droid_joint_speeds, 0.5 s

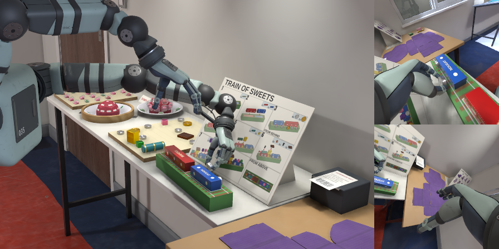R joints 152 11 49 88 55 -26 -14, 550 -89 328, 0 0 -100, 100 0 0, 81, tips 13 -10 103, 18 89 104, 3 90 105, -11 90 102. L joints 94 19 46 31 7 -75 -60, 619 156 78, -43 -30 -85, -58 81 1, 13, tips 13 -22 105, 12 -58 105, 6 -36 57, -8 -35 50. Torso joints 625. Base. Camera 729 -1238 685, -12 94 -33, 99 13 1

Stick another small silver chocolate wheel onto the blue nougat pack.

[0.00, 0.00, 0.00, 0.00, 0.00, 0.00, 0.00, 0.00, 0.000, 0.000, 0.000, 0.000, 0.000, 0.000, 0.000, 0.000, 0.000, 0.000, 0.000, 0.000, -0.01, -0.02, 0.01, -0.02, 0.00, -0.01, 0.01, 1.00, 0.000, 0.000, 0.000, 0.000, 0.000, 0.000, 0.000, 0.000, 0.000, 0.000, 0.000, 0.000, 0.000, 0.000, 0.000, 0.000]
